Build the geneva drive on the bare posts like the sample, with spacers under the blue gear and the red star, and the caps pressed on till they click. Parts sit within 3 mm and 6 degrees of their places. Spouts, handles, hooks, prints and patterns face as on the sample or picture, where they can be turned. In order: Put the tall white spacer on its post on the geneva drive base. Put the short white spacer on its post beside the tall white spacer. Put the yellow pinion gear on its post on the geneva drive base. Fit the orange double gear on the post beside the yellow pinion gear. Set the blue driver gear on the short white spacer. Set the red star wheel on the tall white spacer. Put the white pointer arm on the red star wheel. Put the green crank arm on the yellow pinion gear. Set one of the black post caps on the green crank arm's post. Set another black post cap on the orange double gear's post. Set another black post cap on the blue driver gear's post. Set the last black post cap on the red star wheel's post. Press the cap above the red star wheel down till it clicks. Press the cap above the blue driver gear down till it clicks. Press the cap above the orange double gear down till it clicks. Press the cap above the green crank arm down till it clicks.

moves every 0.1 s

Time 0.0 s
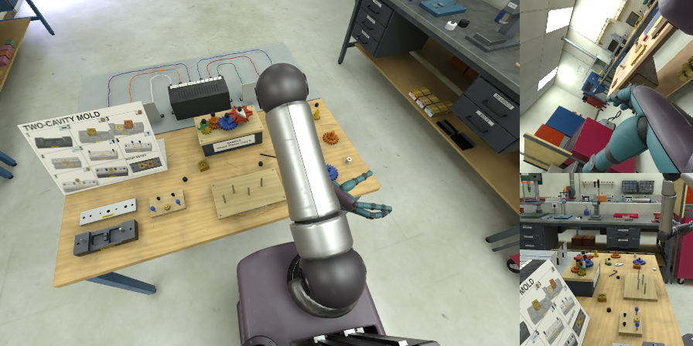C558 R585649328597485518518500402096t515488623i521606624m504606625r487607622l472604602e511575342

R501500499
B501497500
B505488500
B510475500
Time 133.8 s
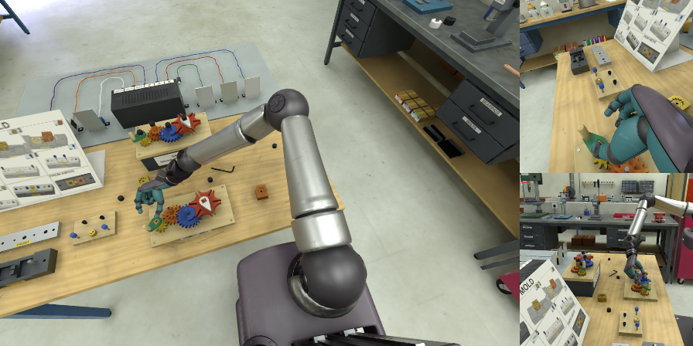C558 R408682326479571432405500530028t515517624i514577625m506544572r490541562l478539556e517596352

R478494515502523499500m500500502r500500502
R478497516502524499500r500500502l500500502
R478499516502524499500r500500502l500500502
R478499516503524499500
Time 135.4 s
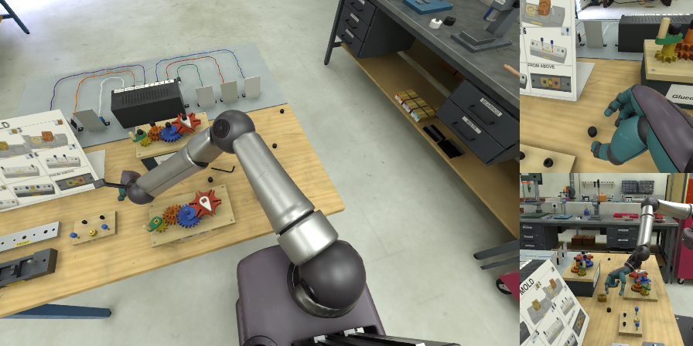C558 R374691350439578488482501598028t515517624i515577625m506544574r490540566l478539560e487601340

R488535507501513498500
R494525503501508499500
R498514501
R500506500
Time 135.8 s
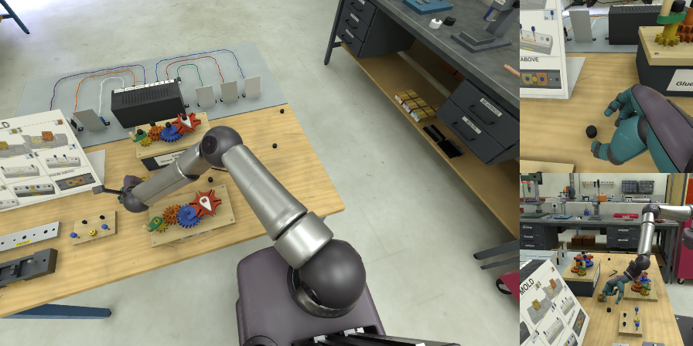C558 R372700351439579495491500600028t515517624i515577625m506544574r490540566l478539560e480609336

hold
hold
hold
R499500499t500505500i500495500
R496503499
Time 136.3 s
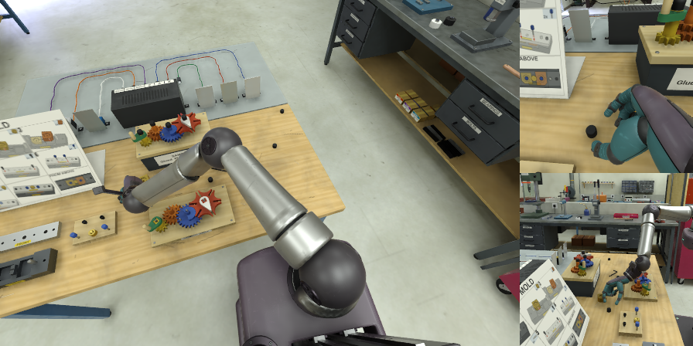C558 R371700351439579495492500600025t515519624i515574625m506544574r490540566l478539560e479610336

R492507498500499500500t500505500i500495500
R489511498t501509498i502491498r500500499l500500499
R488513498t500501500i500498500r499500500l501500500e491519493
R489512498t501509498i501490498m500500499r500500499l501500499
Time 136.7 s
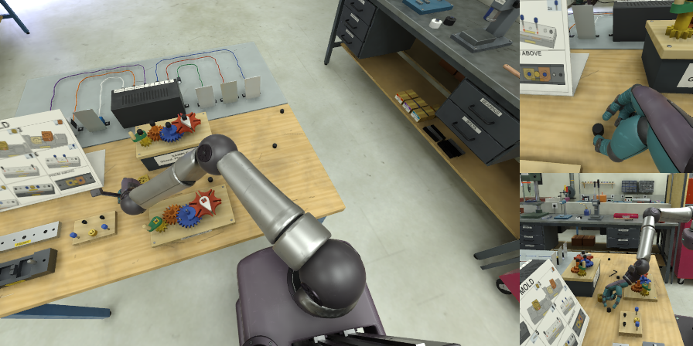C558 R368704351439579494491500600016t515525624i515568625m506544574r490540565l479539559e477614334

R493509498t499497501i499503501m500500501r500500501l501500500
R496504498
Rl500500501
Rt500498500
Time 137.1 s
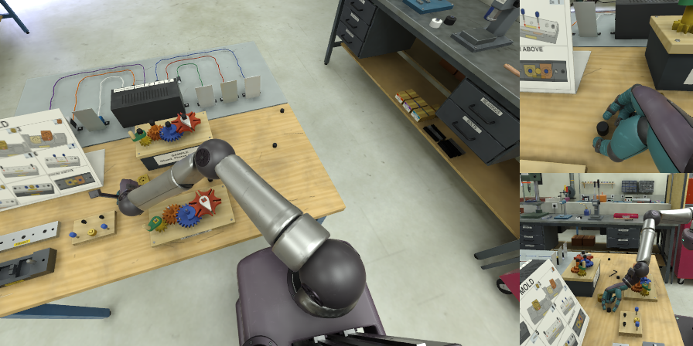C558 R366705351439579494491500600019t515523624i515570626m507544575r490540566l479539560e475617332

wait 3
Rt500505500i500494500
hold
Rt500505500i500494500
Rt500504500i500494500
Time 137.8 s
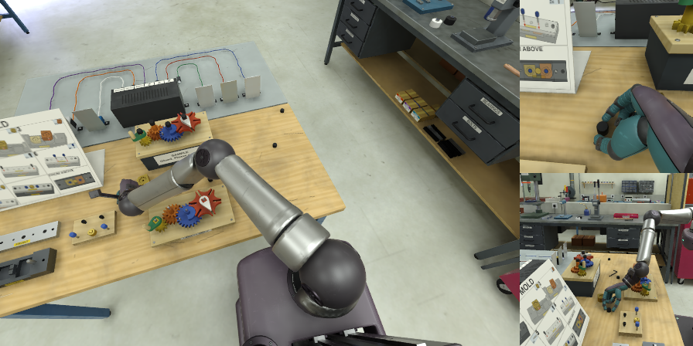C558 R366706351439579494491500600012t515528624i515565626m507544575r490540566l479539560e475617332

Rt500504500i501494500
Rt500504500i501494500
Rt500502500i500496499
Rt501507498i501492497m500500498r500500498l500500498
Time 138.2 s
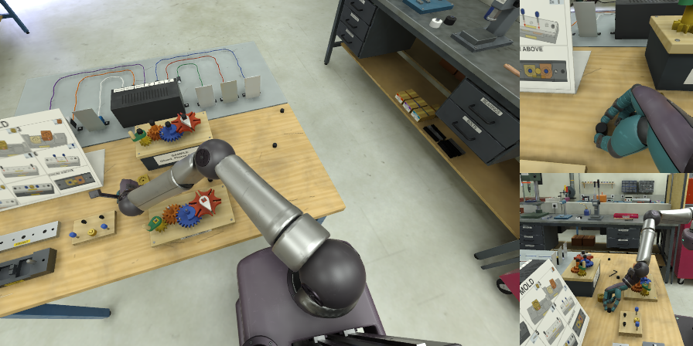C558 R366705351439579494491500600008t515529625i515561626m507544575r490540566l479539560e475617332

Rt501512496i502488495m500500497r500500497
Rt501513496i502488496m500500497r500500497l501500497
Rt501514496i502488496m500500497r500500497
R501496500m500500497r500500497l501501497
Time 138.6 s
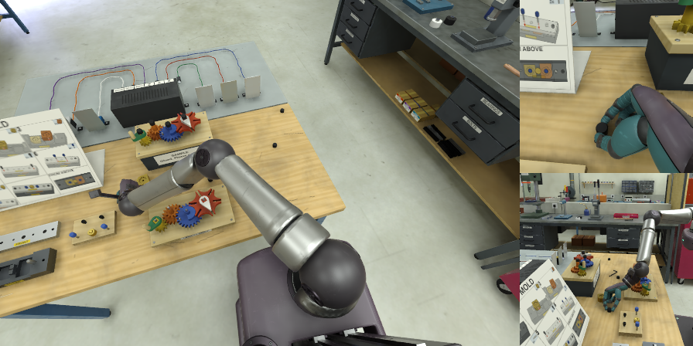C558 R366706351439579494491500600007t515530624i516560625m507544571r490540563l479539557e475617332

R501491499m500500497r500500497
R503479498500499501500m500500497r500500497l500500498
R506468496500497501500m500500497r500500497l500500498
R516456492500492500500
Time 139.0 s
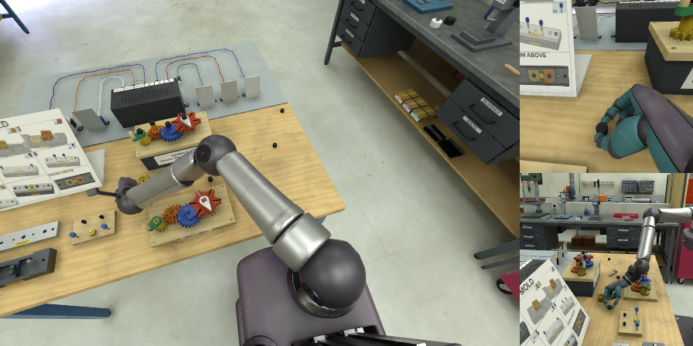C558 R366700350438579494490500599007t515530624i516560625m507544568r490540559l479540554e477612334

R526451485500487500500m500500497r500501498l500501498
R536451480500482500500
R542455476500480500500m500500497l500501498e546453521
R545466474500478500500m500501498r499501499e548462520
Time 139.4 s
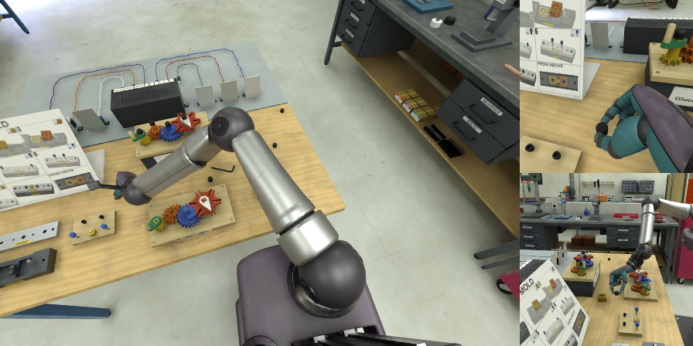C558 R376685345440579484473500596007t515530624i516560625m507544564r491541557l479541552e489596340

R545478473500478500500e547473518
R545490473500477500500e545483516
R544496473500477500500r500501499l500501500e544490515
R544498474499477500500e543494514
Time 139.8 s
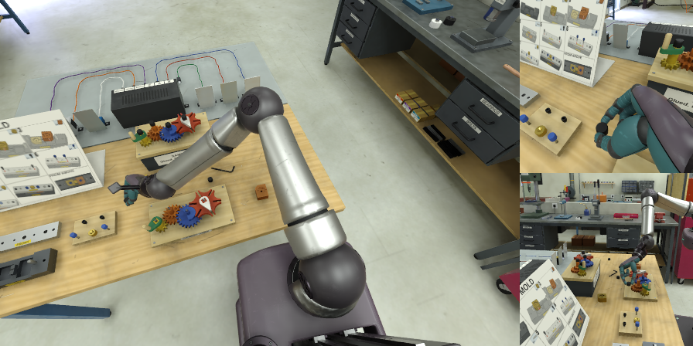C558 R391680335447579470449499586007t515530624i516560625m507545563r490542557l478541551e504589346

R544499473499477500500e542496512
R544499474499478500500e541497510
R543500474500478500500e538498508
R537502478500481500500e530501506
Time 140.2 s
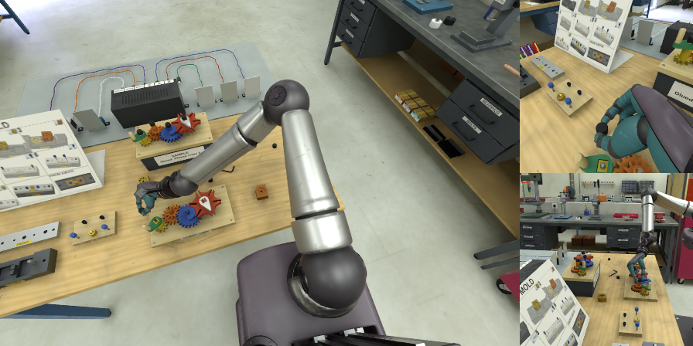C558 R406680326456579457429500571007t515530624i516560625m507545563r490542556l478542551e517588350

R529505483500485500500e523504505
R518507489e515508505
R509508494
hold
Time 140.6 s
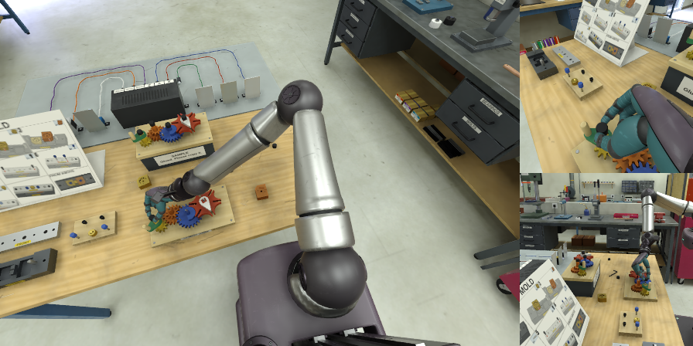C558 R413682322462579451421500561007t515530624i516560625m507545563r490542556l478542551e524591352

R502503499500499500500
hold
hold
hold
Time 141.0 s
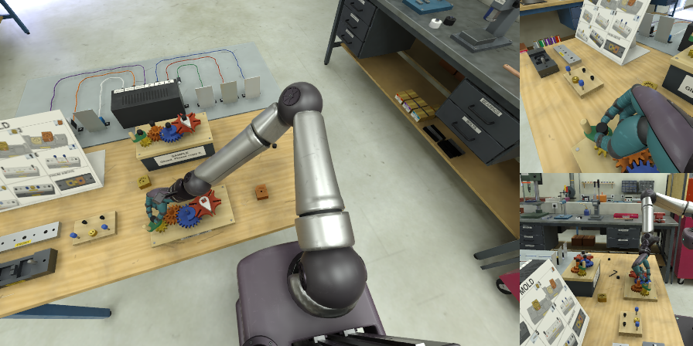C558 R413683322463579451420500560007t515530624i516560625m507545563r490542556l478542551e524592352

hold
R500501500
R500503501
R500505501
R501506500
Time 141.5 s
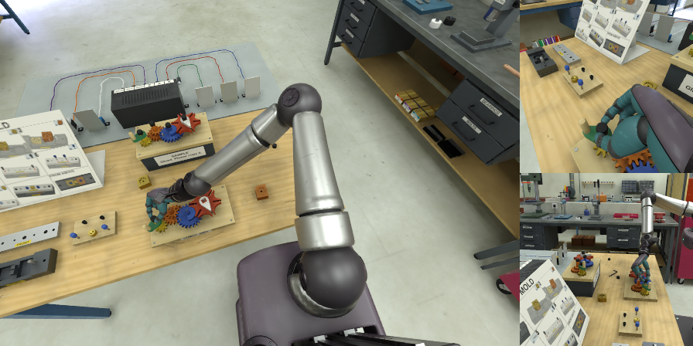C558 R413685322463579451420500560007t515530624i516560625m507545563r490542556l478542551e524593352

R501506499
R501505499
R501505500
R501505500
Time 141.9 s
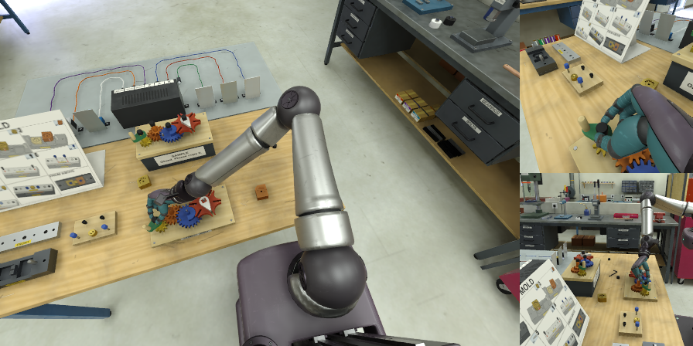C558 R413687322463579451420500560007t515530624i516560625m507545563r490542556l478542551e524595353

R501504500
hold
hold
hold
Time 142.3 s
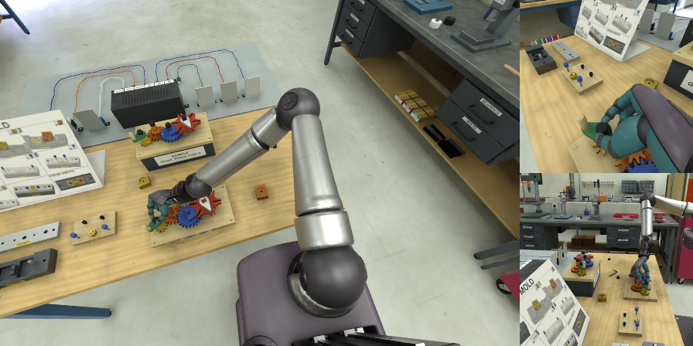C558 R413688322463579451420500560007t515530624i516560625m507545563r490542556l478542551e524596353

Rt501509498i501492498r500501500
R501498499t500502500i500498500r500501500
Rt500498500i500501500r500499500
R501497499t500496500i500503500r500499500
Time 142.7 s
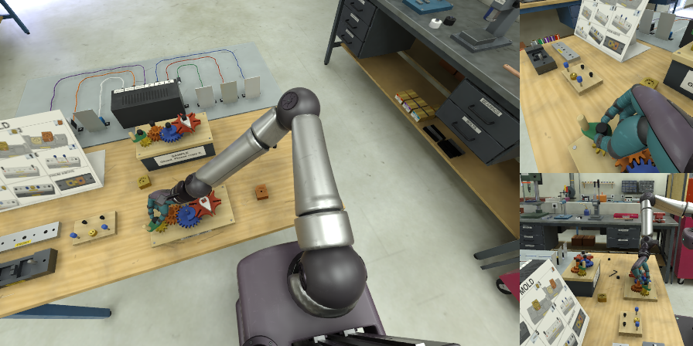C558 R413688322463579451420500560010t515528625i515561626m507545563r490542556l478542551e524596353

R501495499t500494499i500508499m500500501r500499501l500500501
R501492500t500493500i500510500m500498504r500498503l501498503
R504484503500501500500t500497500i500507500m500497505r500499506l501497504
R508476507m499499508l500499504
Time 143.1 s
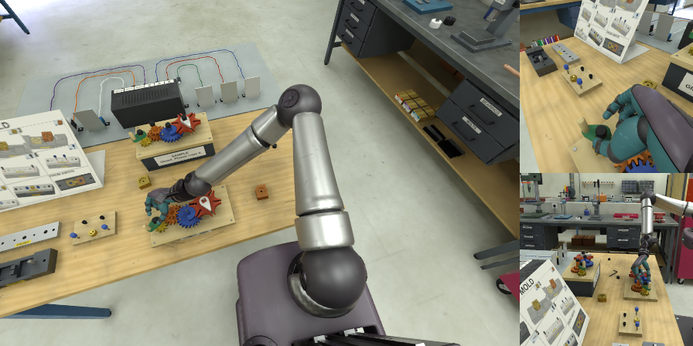C558 R413684323463579451420500561019t515522624i515571625m507543568r490540561l479539555e524594352

R516475518500502500500r500500503l500499503
R524480527500503500500m500501505r500500502
R531489537500504500500r500500502l500500502
R535495543500504500500m500500502r500500502
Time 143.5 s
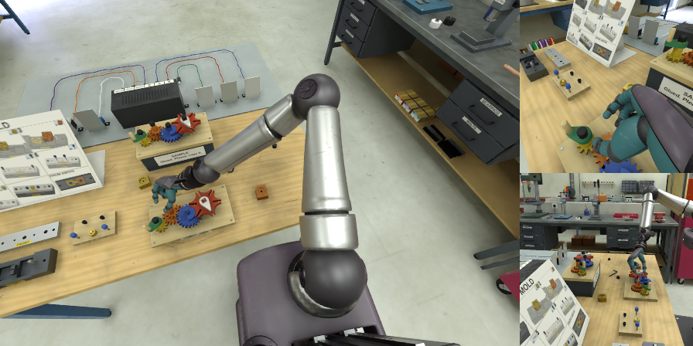C558 R421679332461579452423500563019t515523624i516571625m507543574r490540564l478539557e532586351

R537498546500505500500r500500502l501500502
R538499547500505500500r500500502
R539500547500505500500
R539501546500505500500l500500501
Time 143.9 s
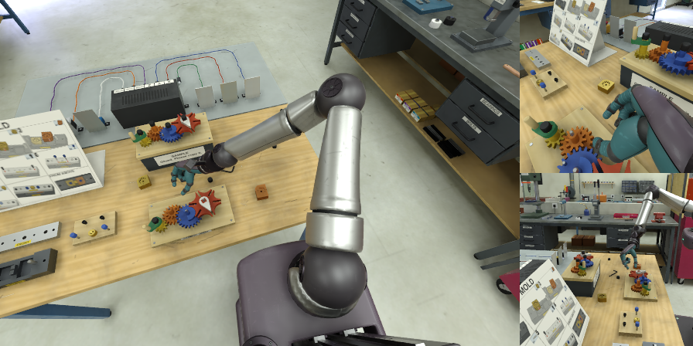C558 R433678348458579455426500568019t515523624i516571625m506543574r490540566l479539559e544585350

R539506546500505500500
R538513546500505500500
R538523547500505500500
R537531546500505500500
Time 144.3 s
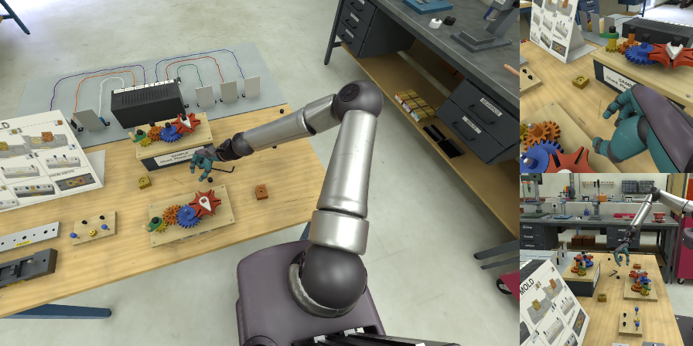C558 R445683365456579457430500572019t515523624i516571625m506543574r490540566l479539560e554588349

R534537542500504500500
R530539535500504500500
R521535524
R513529514
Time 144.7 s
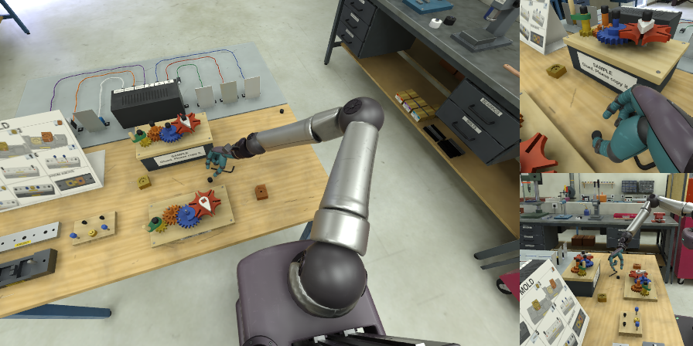C558 R454696376454578459433500574019t515523624i516571625m506543574r490540566l479539560e560600350

R506520506
R503512502
R501505500
hold
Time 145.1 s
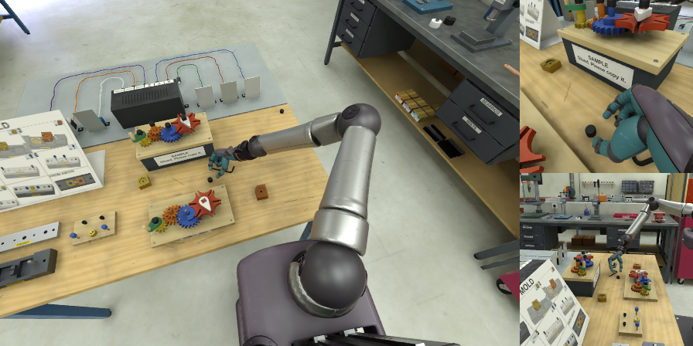C558 R455700377454579459433500575019t515523624i516571625m506543574r490540566l479539560e561605351

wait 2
R498501497
R496504495500501500500
R493508492
R491511490
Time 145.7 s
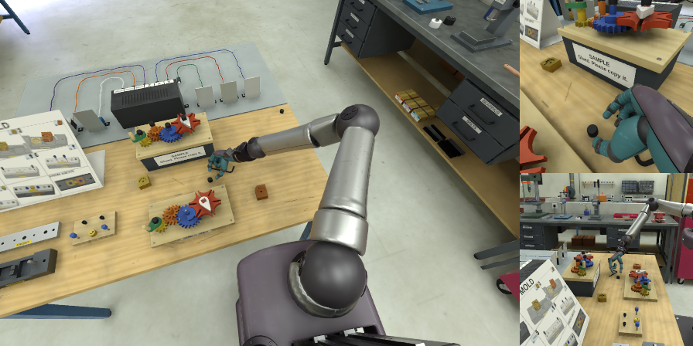C558 R454702376454579459434500575019t515523624i516571625m506543574r490540566l479539560e561607351

R491513490500501500500
R491512491
R494510493
R496506496
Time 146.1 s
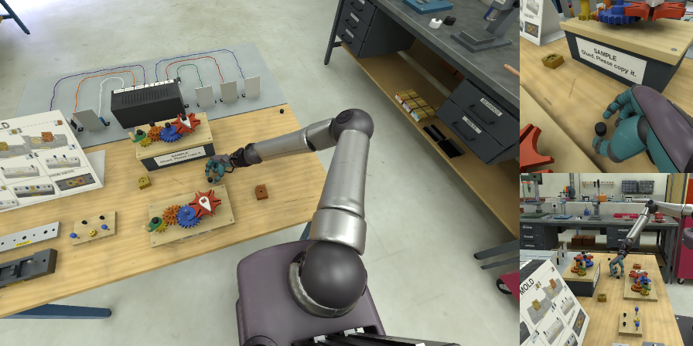C558 R451706373453579459435500576019t515523624i516571625m506543574r490540566l479539560e559611352

hold
hold
hold
R501499499t500505500i500495500
hold
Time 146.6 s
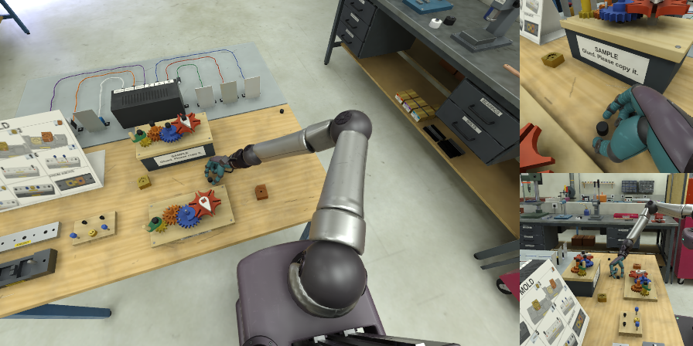C558 R450707373453579459435500576018t515524624i516570626m506543574r490540566l479539560e559612352

Ri500495500
Rt500504500i500495500
Ri500495500
Rt500504500i500495500
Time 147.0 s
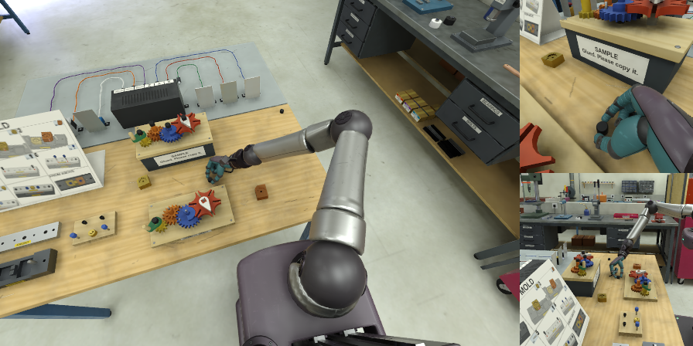C558 R450707373453579459435500576009t515529624i516564626m506543574r490540566l479539560e559612352

Rt500504500i500494500
Rt500501499i500497499
Rt500506498i501493497m500500498r500500498l500500499
Rt501511497i502489496m500500497r500500497l501500497
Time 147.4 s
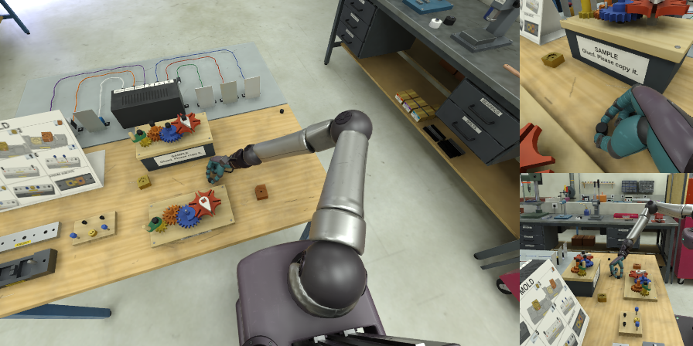C558 R450707373453579459435500576008t515530624i516561625m506543574r490540566l479539560e559612352

Rt501513496i502489496m500500497
R500496499t501513496m500500497r500500497l501500497
R500492499i501489496m500500497r500500497
R500481498t501512497m500500497r500500497l500500498
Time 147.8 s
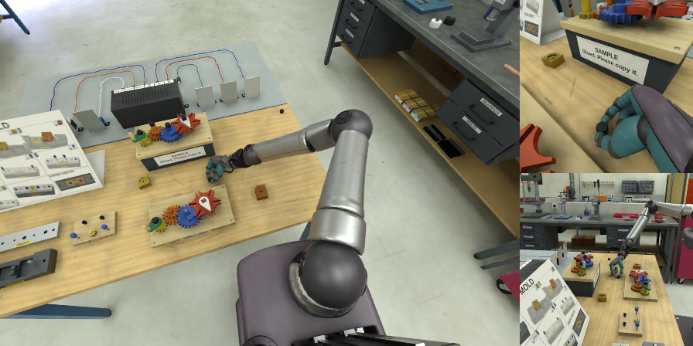C558 R450706373453579459435500576006t515531624i516561625m506544570r490540562l479539556e559611352

R498469495m500500497r500500497l500500498
R493458488501499500500
R486453479501498500500m500500497r500501497l500501498
R477452468500497500500
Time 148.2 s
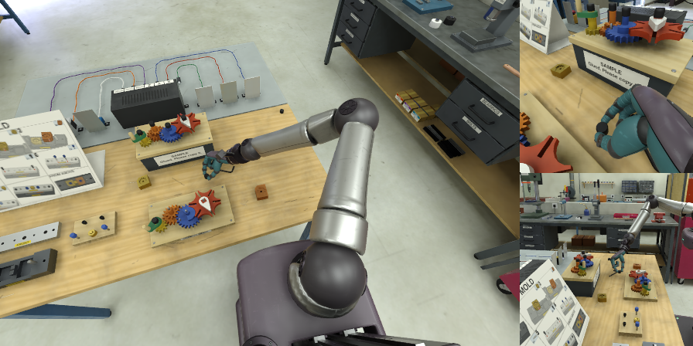C558 R448694370454579460434500575006t515531624i516560625m506544567r491540559l479540554e558600351

R470455459500496500500m500500497l500501498
R466465453500496500500r499501499
R465477450500495500500
R464488450500495500500m500501498r499501499l500501499
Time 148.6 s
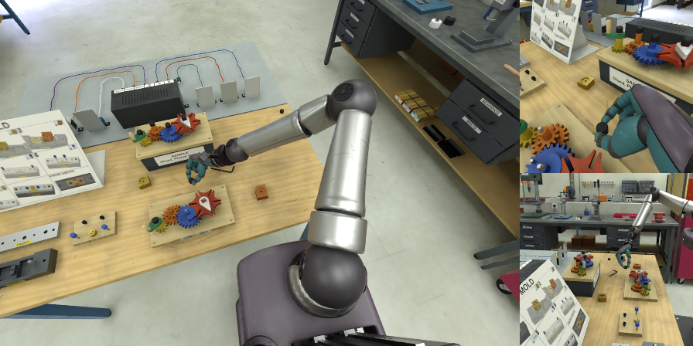C558 R438682356456579458431500572006t515531624i516560625m506544564r490542557l479541552e550588350

R465494450500495501500
R466498452500496501500
R469499455499496500500
R475502464500497500500e474507504
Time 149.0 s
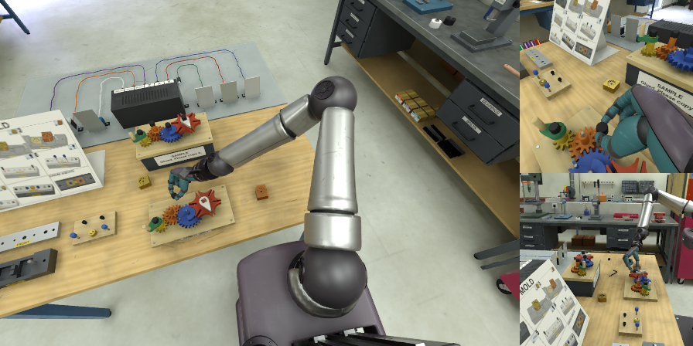C558 R426680340458579455427500568007t515531624i516560625m507545562r490542556l478541551e539587351

R483505475500498500500
R492508486
R497507493
R500505497
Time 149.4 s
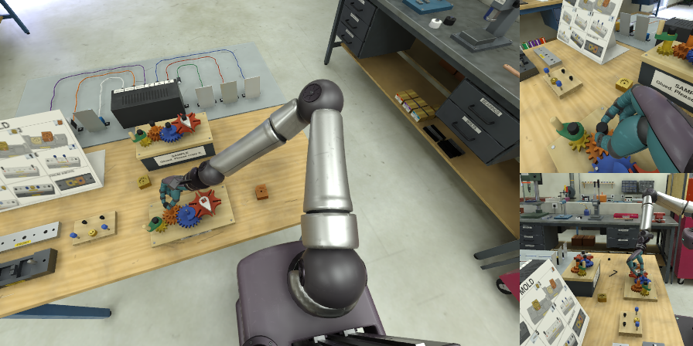C558 R422683333459579454426500567007t515531624i516560625m507545562r490542556l478541551e535591352

hold
hold
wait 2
R501502500
R500504500
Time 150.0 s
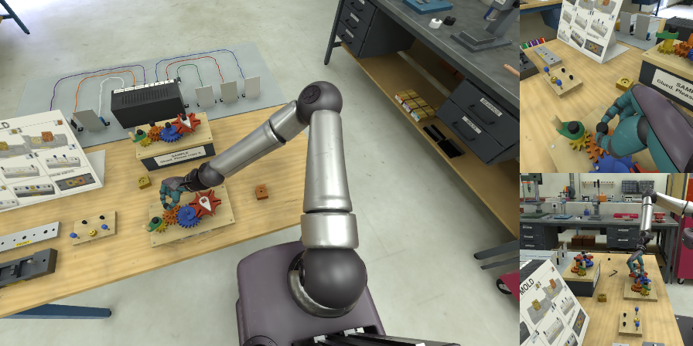C558 R422683333459579454426500567007t515531624i516560625m507545562r490542556l478541551e535592353

R500506500
R500506500
R501505500
R501505500
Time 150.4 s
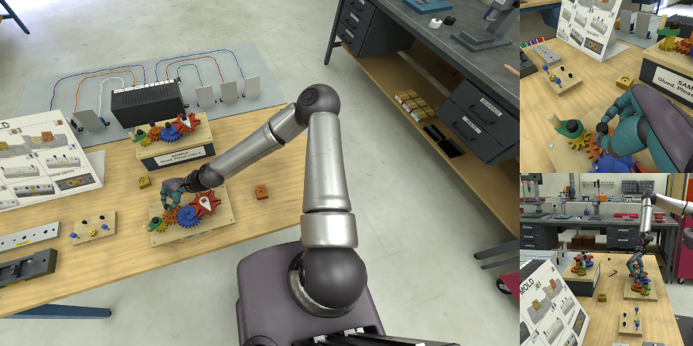C558 R421686333459579454426500567007t515531624i516560625m507545562r490542556l478541551e534594353

R501505499
R501505499
R501504499
hold
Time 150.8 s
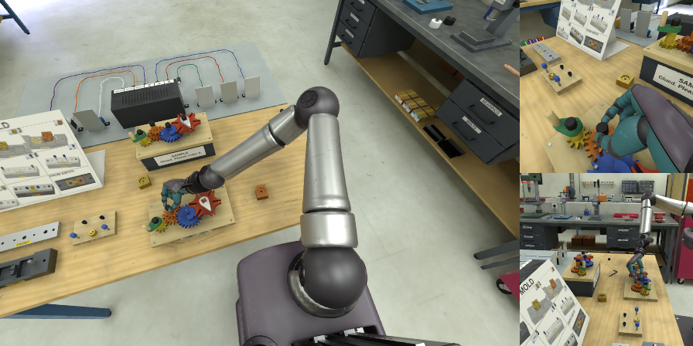C558 R421688333459579454426500567007t515531624i516560625m507545562r490542556l478541551e534596354

hold
hold
Rt500508498i501493498r500501500
R501498499t500501500i500499500r500501500
Rt500498500i500502500r500499500
